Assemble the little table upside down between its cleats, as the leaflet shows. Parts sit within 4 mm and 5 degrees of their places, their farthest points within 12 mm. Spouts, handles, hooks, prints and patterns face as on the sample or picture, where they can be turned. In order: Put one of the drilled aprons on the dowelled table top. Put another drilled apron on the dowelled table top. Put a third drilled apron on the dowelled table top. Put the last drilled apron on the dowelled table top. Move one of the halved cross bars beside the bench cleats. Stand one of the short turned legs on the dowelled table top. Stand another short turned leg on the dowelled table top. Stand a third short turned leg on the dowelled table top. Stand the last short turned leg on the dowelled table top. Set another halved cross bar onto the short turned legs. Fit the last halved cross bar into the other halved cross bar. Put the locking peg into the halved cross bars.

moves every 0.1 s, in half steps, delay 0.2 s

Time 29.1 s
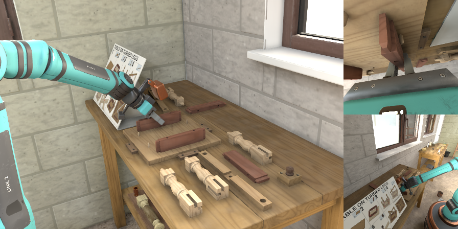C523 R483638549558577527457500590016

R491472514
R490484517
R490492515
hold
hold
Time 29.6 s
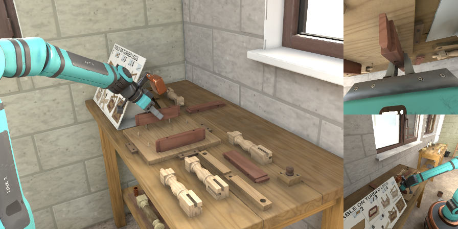C523 R482633552558577527457500590016

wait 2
R497502496
R497506496503500499500
R497514496
R498520499
R498528499
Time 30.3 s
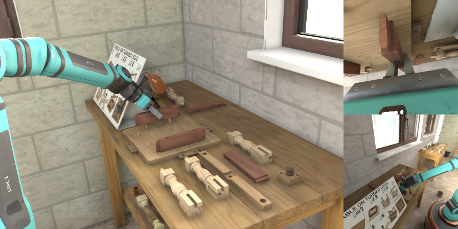C523 R481634552558577528457500590016

R499534497
R499544497
R496550498
R496544498
hold
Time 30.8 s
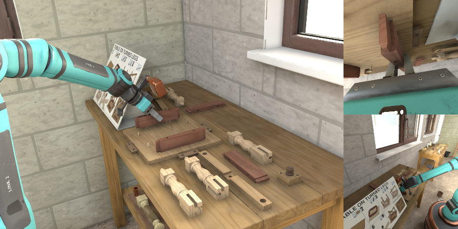C523 R482636552558577528457499590017

hold
R498524499
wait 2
R498512499
R498502499499500502513
R498500499
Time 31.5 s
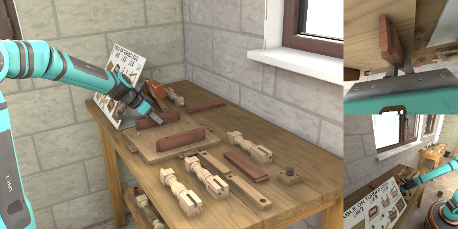C523 R481639552558576528457500590016

hold
hold
hold
hold
hold
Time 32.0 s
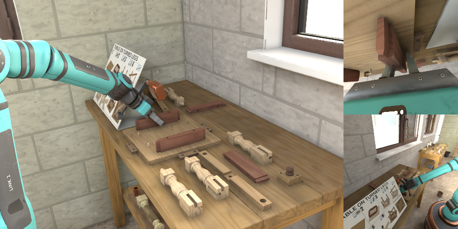C523 R481640553558577528457500590029

R499466497
R501434498500500500536
R516402503499502502500
R538392509498502504500
R576408521497502505500
R607436530497500507500
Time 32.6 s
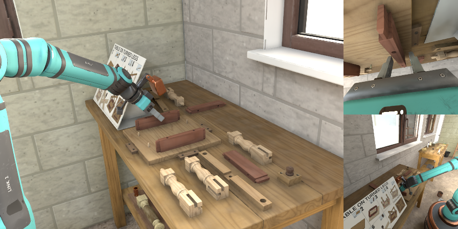C523 R482632553558577528457500590055

R632466539497500507500
R641484548497500507500
R637492562497502507500
R630496576497502507500
R615498593497502507500
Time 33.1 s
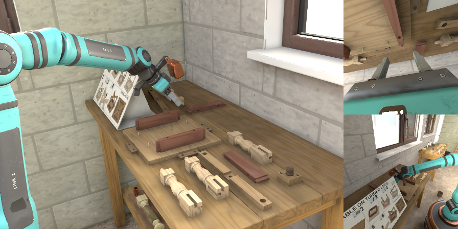C523 R504621560554581525458500591065

R601500610497502505500
R585502622498502505500
R572506632498502505500
R559524632497502507500
R550546623497500507500
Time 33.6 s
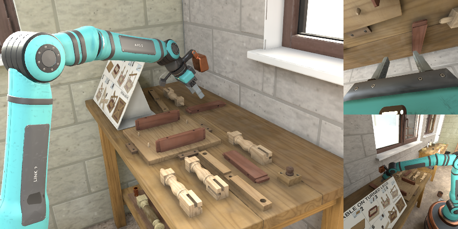C523 R525621579550584522459500591065

R537568595498500505500
R523576562498500504500
R510560531
hold
R501512503502500501500
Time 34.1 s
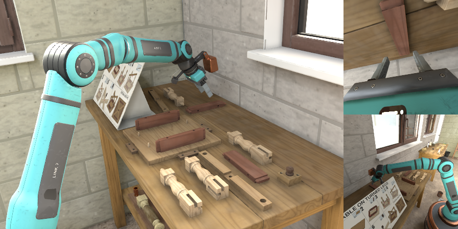C523 R533630599546586520459501591065

hold
hold
hold
R498512499
R501526498
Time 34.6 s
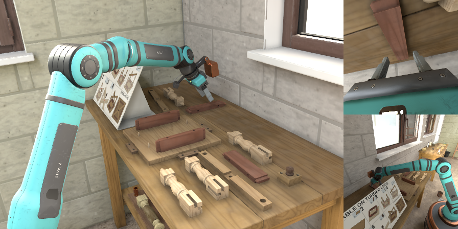C523 R534635600546587520460500591065

R501542498
R501546498
R498540499
R499532497
hold
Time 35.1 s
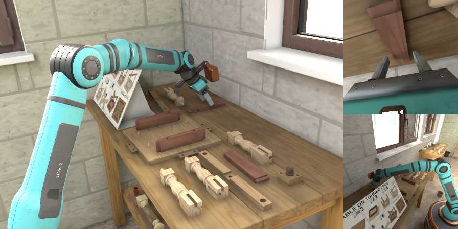C523 R534641601546587520460500591065

hold
hold
R498498499500500500468
hold
hold
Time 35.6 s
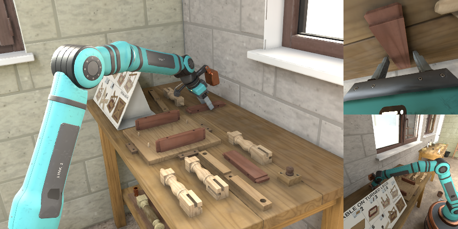C523 R534644601546587520460500591061

hold
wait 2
R498480490501494503500
R495464482500486504500
R490454469503474508500
R486456458506464511500
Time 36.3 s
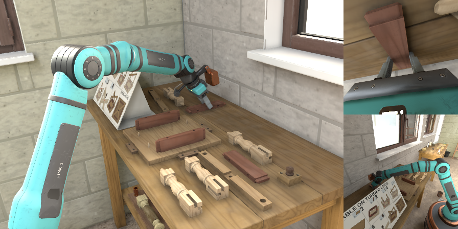C523 R534644600545587521459500591044

R483464449506458514500
R481472445507454516500
R479474444506452516500
R480478443507450518500
R479478441507450516500
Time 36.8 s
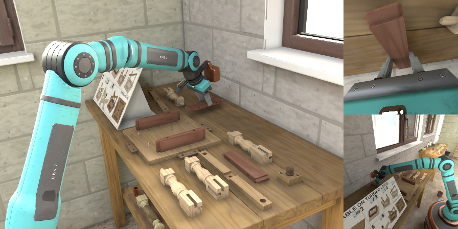C523 R531637591529589534436492576044

R479480438507450518500
R479482438508452517500
R478482438507452518500
R478484437507450517500
R479484435508450516500
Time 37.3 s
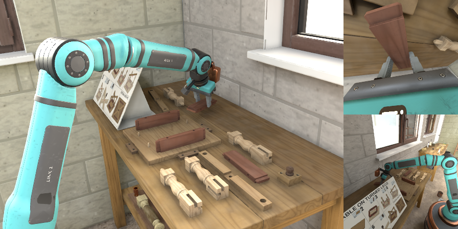C523 R527634581509590543418482554044

R479484434507450517500
R480484435507452516500
R478486434506450517500
R478486433507450517500
R478488431506450517500
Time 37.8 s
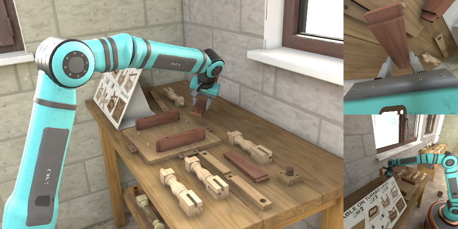C523 R523632568482587546407470521044

R479488430505452517500
R480490429506452518500
R479492430504452518500
R479498429505450518500
R480504431504452517500
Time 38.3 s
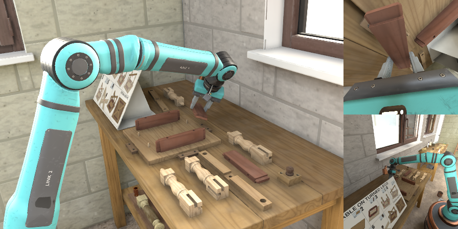C523 R520630557461583541408460493044

R483512438505456515500
R486518451503464513500
R492518468501476509500
R495512481500486504500
hold
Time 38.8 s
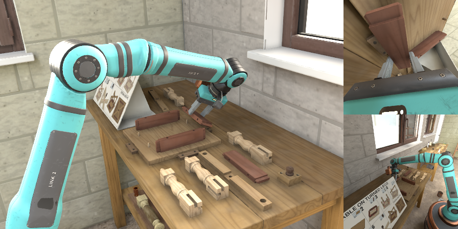C523 R516632545443577530419453466044

hold
hold
hold
R501508498
R502518496
R502522496
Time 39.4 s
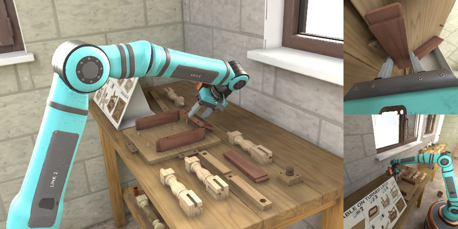C523 R516633544441576527421451462044

R500520496500500500510
R499510497500500500509
hold
hold
R499498497501500498500
